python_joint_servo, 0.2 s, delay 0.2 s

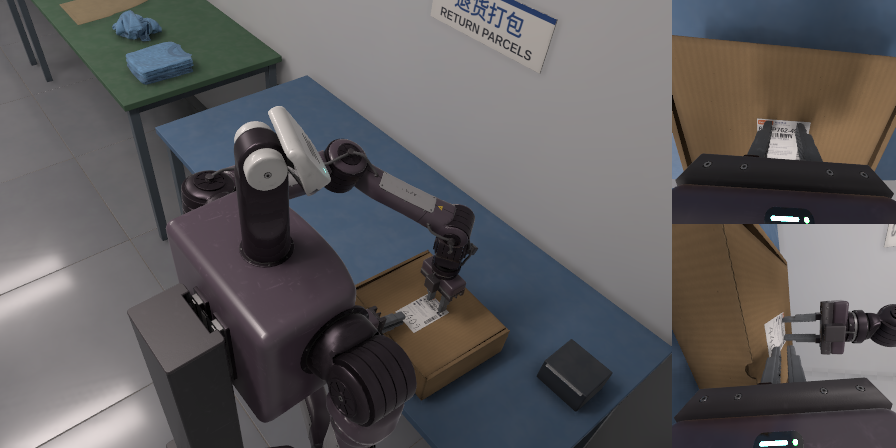R joints -8 0 -66 84 71 -2 -84, 421 24 921, 97 -10 -21, 21 -2 98, 9. L joints 84 1 -115 56 -66 8 143, 546 12 905, 0 0 -100, -10 -99 0, 33. Torso joints 842. Base. Camera -237 -498 2042, 46 55 -70, 78 -62 4
right.servo_j([-0.141, -0.007, -1.149, 1.460, 1.246, -0.033, -1.459])
right.gripper.move(0.009)
left.servo_j([1.464, 0.011, -1.999, 0.981, -1.148, 0.140, 2.494])
left.gripper.move(0.033)
torso.move(0.842)
base.move(0.000, 0.000, 0.000)

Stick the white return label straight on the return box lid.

right.servo_j([-0.202, 0.063, -1.114, 1.643, 1.216, -0.056, -1.556])
right.gripper.move(0.049)
left.servo_j([1.453, 0.004, -2.006, 0.957, -1.140, 0.146, 2.480])
